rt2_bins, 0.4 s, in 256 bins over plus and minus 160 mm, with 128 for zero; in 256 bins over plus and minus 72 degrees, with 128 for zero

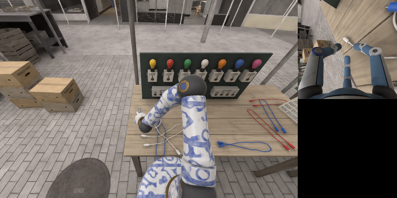R 529 219 70, 73 19 -65, -64 -15 -76, 36, tips 0 -26 147, 22 13 147, -23 13 147. Base. Head 0 46. Camera 21 151 775, 70 0 -72, 0 -100 0

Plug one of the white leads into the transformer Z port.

0 157 139 112 130 121 134 191 128 128 128 128 128 128 128 128 128 128 128 128 128 128
